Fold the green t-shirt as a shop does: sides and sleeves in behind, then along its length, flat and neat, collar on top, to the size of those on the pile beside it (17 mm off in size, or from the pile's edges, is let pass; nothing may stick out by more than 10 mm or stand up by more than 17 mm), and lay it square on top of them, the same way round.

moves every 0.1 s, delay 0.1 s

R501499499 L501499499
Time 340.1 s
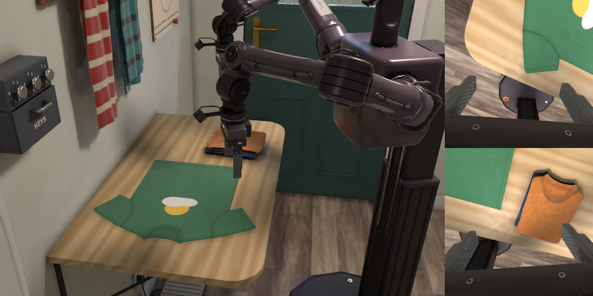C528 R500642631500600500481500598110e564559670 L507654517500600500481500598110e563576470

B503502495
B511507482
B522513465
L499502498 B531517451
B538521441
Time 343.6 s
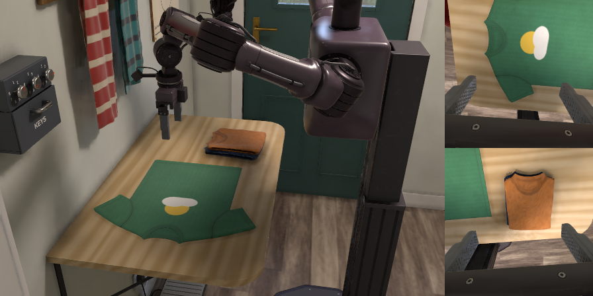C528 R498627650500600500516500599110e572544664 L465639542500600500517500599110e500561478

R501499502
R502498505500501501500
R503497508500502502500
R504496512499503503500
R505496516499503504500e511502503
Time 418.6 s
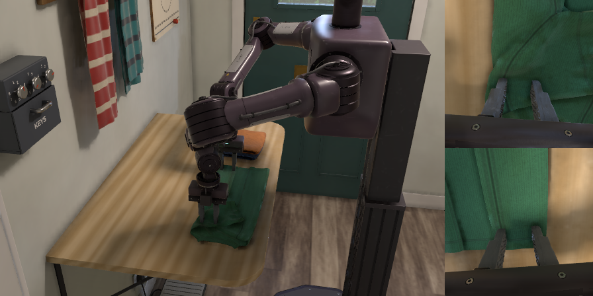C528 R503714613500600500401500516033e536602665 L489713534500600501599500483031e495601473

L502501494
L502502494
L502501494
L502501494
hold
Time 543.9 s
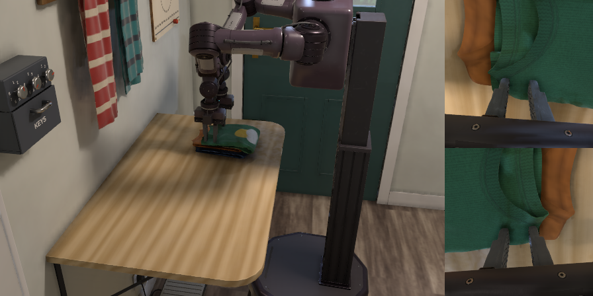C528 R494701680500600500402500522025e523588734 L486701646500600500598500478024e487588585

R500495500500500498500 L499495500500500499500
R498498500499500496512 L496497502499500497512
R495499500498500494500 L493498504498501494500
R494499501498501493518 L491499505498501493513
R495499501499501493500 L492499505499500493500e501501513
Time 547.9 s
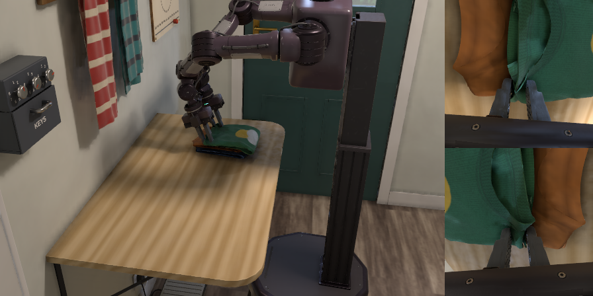C528 R493703680537592491410538521019e517594722 L484704647538592491590461479016e489598599

L503500499499500495497e502510511
R502501500500500498497 Le501513504
L502500499500500500497
R502500500500500499497 L502500499499500499500e503509505
R503500499499500498500 L502500499499500498497e503507508
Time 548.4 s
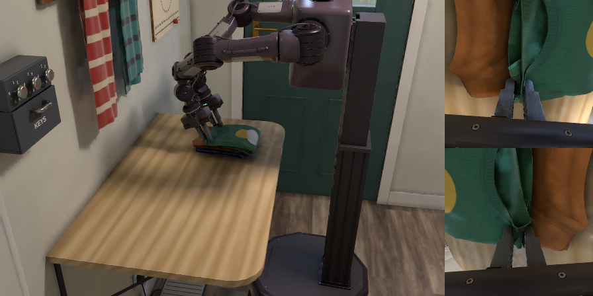C528 R494703680543590490413544520012e516595719 L485704647543590490587456480011e489602600

R503501500499500498497 Le502502506
R503501500 L502500500
R503501500501500500497 L502500499500500500500
L502501499500500500497
hold
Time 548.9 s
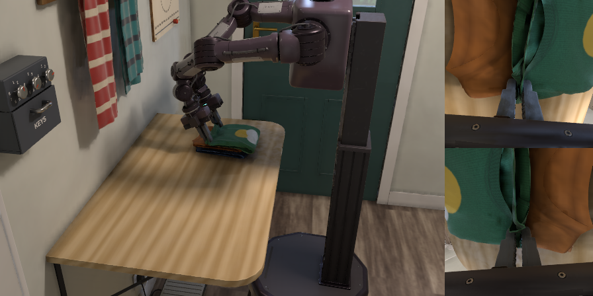C528 R495703679545589489414546520007e516596719 L485703647545589489587454480005e489602601

hold
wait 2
L501502500500500501507
Re499497496
Re498493494 Le500499504
R501502501e498492493
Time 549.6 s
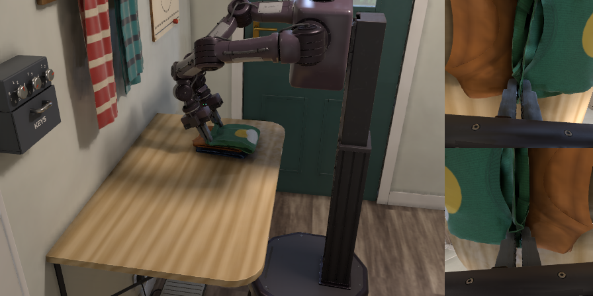C528 R495703680545589489414546520007e516594718 L485703647544589489587454480006e489602601

R501501502e499494494 L501500500
R501499502 L501499500
R500499502 L500499501
R501499501 L500498501
R500498501 L500497501
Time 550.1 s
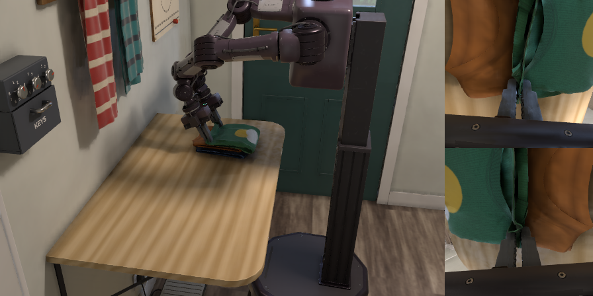C528 R495702680545589489414546520006e516591717 L485703647544589489587454480006e489601601

R500498501 L500497500
R500498502 L500497500
L500498500e501505502
R499499501500500501500 L499499500
R498499501 L499499500
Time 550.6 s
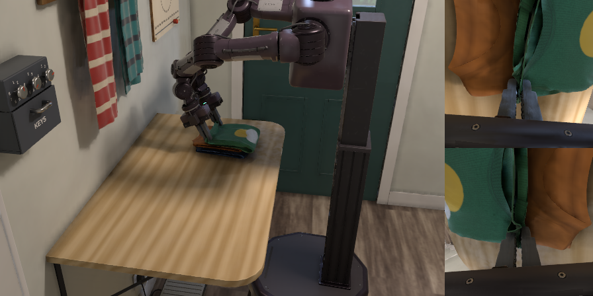C528 R494702680545589490413546520006e516591718 L485702647544589489587455480006e489602601

L499499501
R499499501 L499499501
R499499501 L498499501e503505506
R498499501 L497499501
R498500502 L498500500
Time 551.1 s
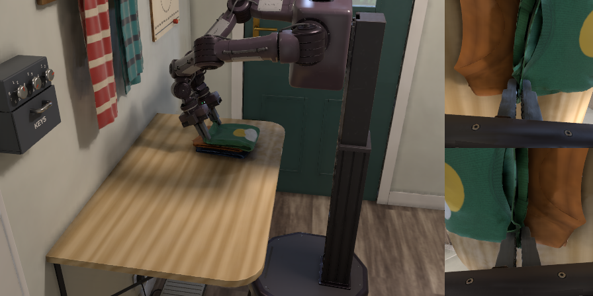C528 R493701681544589489413545520006e516591717 L483701648544589489587455480006e490603603

R498500502 L498499501
R498499502 L498499501e504506506
R497499502500500501500 L497499501501500501500e502508505
R497499502 L496500501e503506507
R497500502 L496499501e503505510
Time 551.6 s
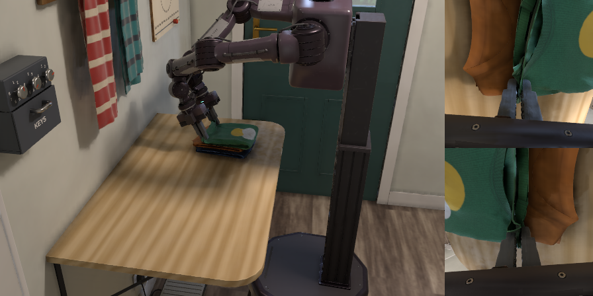C528 R491701682543589489413545520006e515591716 L480701649543590490587455479006e491604604

R497500502 L498500501
R496499502501500501500 L498499501
R496499502 L497499502500500501500
R496499502 L495499502
R498500502 L497499501
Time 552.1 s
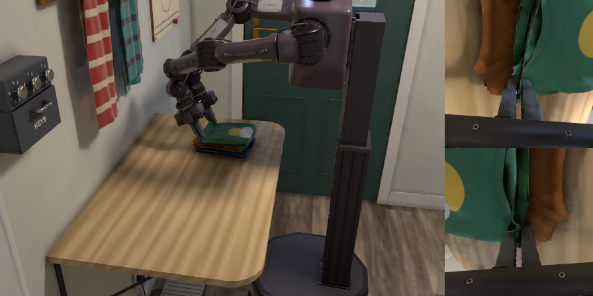C528 R488701683543590490413544520006e515591715 L478701650543590490587456479006e492605608

L500499500
hold
hold
hold
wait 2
L503499498
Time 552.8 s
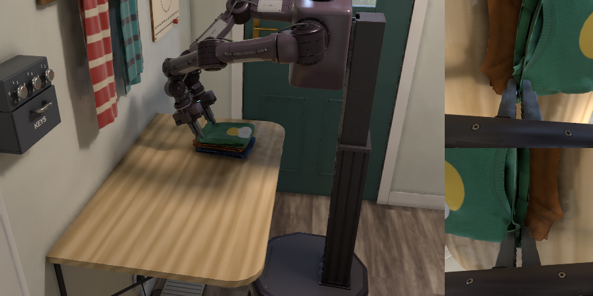C528 R487701683543590490413544520006e515591714 L477701651543590490587456479006e492605608

hold
hold
hold
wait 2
Re497496494
hold
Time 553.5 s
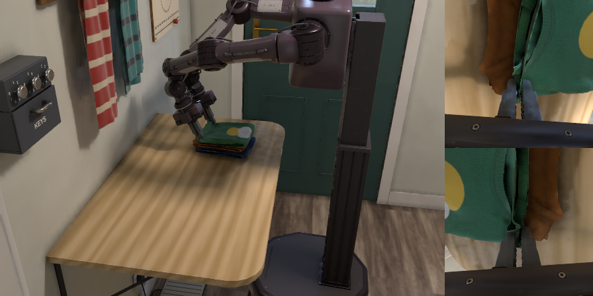C528 R487701683543590490413544520006e515590714 L477701651543590490587456479006e492605608

R500500500 L501499499
R499500500 L500500499
R499501501500500501500 L500501499500500501500
R499501501e499499495 L499501500e503498507
R499501500e498498493 L499500500e503497509
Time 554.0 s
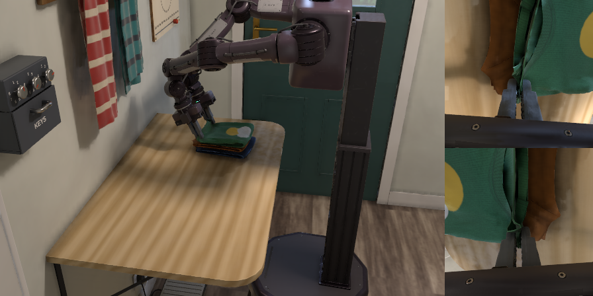C528 R486702684542590490412544520006e515589713 L476702651542590490588457479006e492605609

R499501501e499500494 L499500500e503498509
R499501501e499501495 L500501500500500501500e503499506
R498501501501500501500e499500495 L499501500e503499507
R498501501e499500495 L499501499e503499507
R499502501501500502510e500501498 L499501499501500502514e500499501
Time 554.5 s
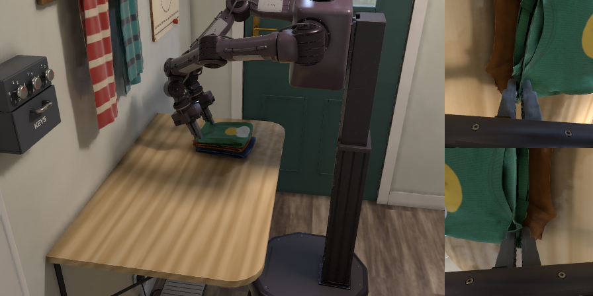C528 R485702684542590490412543521006e514588711 L475702651542590490588457479006e492603611

R500501501501500503500 L500500499501500503510e498497495
R500501501501500505520 L501500499501500505520e495495490
R499501501502500507500 L500501499501500507500
R499501501502500509524e504499514 L498500500502500509530
R497501501503500511500e505503518 L497500501503500510500
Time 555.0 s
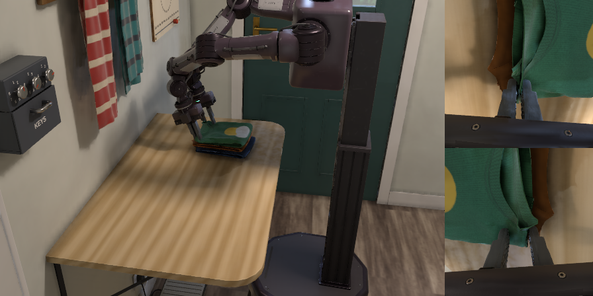C528 R484702684534594492409535521032e515586714 L474703651534594491591465479006e490601605

R496501501503500510511 L496500501503500511534
R496500501502500510500e505504512 L496500501503500510500
R496500501502500509506e504504511 L496499501503500509512
R496499501502500507500e502502507 L496499501502500508500
R496499501502500507500e502503505 L496499501502500506500
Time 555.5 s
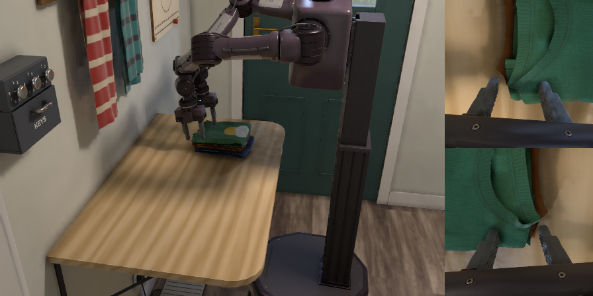C528 R481703685515599496404515522052e518586724 L471703652514599496596486477052e488597595

R497499501501500506500e503506506 L497499500501500505500
R497499500501500504500 L498498501501500504500
R499499500501500503500e501506503 L499498501501500503500
R499499500e501507503 L500499500501500502500
R501500501500500501500e500503501
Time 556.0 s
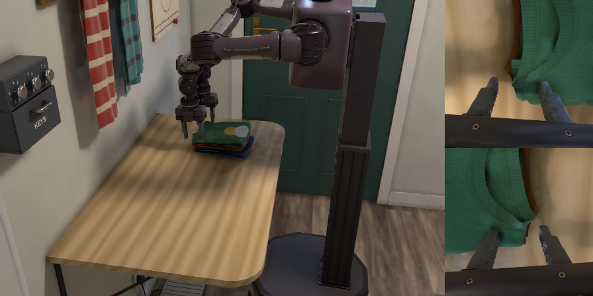C528 R480703685508600498403508523052e519589727 L470702652507600498597493477052e488597593

Re499500499 L501499499500500501500
hold
hold
hold
hold
L500499500
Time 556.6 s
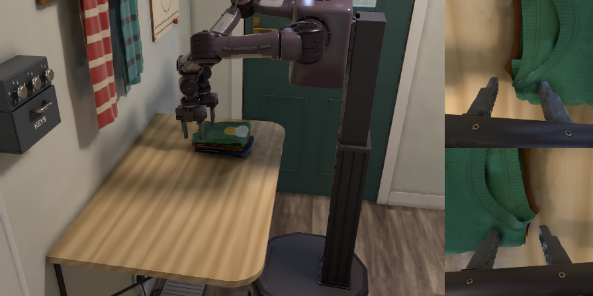C528 R480703685507600498403507523052e520588728 L470702652507600498597493477052e488596593

hold
hold
R500495500 L500495500500500499500
R500490500500500499500 L500490500500500498500
R500488500500500497500 L500488500499500498500
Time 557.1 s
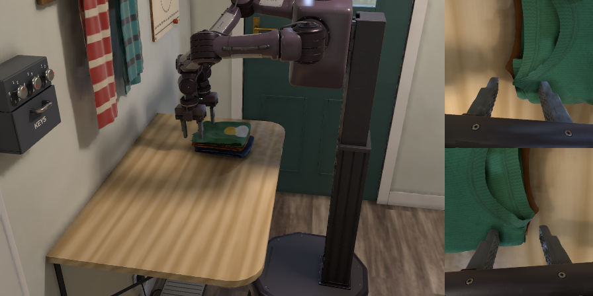C528 R479701686508600498403508523052e520587728 L469700653508600498597492477052e488595593

R500490499499500497500 L501489499499500497500
R501493499499500497500 L501493500499500497500
R501495500499500496513 L501496500499500496513
R501497499499500495500 L502498499499500495500
R502499499499500495525 L503499498499500495524
